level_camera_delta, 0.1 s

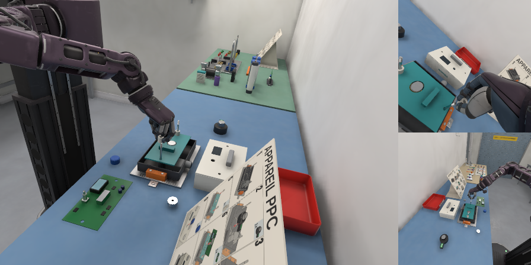R -63 362 576, 0 100 0, 97 0 -25, 5, tips 13 29 104, 19 43 105, 5 50 105, -8 34 49, -18 33 45. Base. Camera 1358, 6 50 86, 99 -11 0

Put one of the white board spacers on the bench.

R491516467500500500495t501516494i498493497m500491496r499501499l500501499 B500500500
